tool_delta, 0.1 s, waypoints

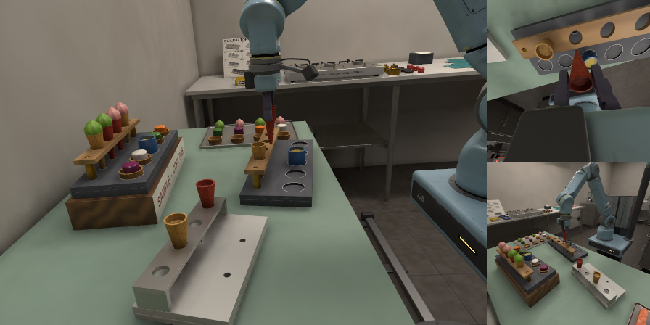R 39 174 705, 0 100 -1, 20 1 98, 31. Base. Camera 1186, -3 37 93, 100 8 0

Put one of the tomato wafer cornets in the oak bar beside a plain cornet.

R500501504500500500499 B500499500
